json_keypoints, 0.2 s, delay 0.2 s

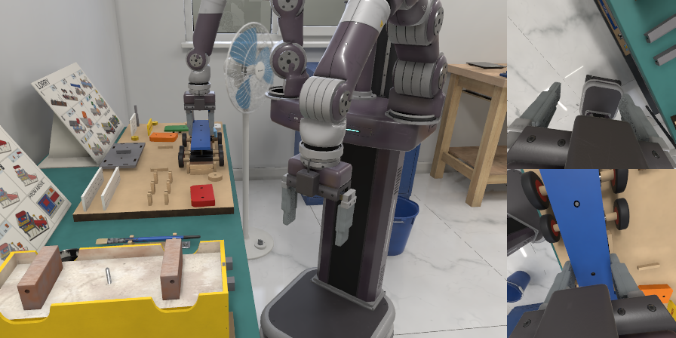R 220 -404 103, 0 0 -100, 70 -72 0, 56. L 524 184 125, 0 0 -100, 0 -100 0, 94. Base. Camera 1049 458 483, -72 -57 -40, -62 79 1
{"right": {"points": [219.8, -403.8, 223.5, 193.8, -377.1, 103.3, 246.5, -431.2, 103.7]}, "left": {"points": [523.8, 184.1, 244.6, 523.6, 127.1, 124.6, 523.6, 241.1, 124.6]}, "base": [0.0, 0.0, 0.000]}

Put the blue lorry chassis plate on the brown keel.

{"right": {"points": [220.7, -404.3, 219.9, 197.8, -380.8, 99.8, 244.4, -428.7, 100.1]}, "left": {"points": [523.7, 184.2, 244.6, 523.6, 127.2, 124.6, 523.6, 241.2, 124.6]}, "base": [0.0, -0.1, 0.001]}
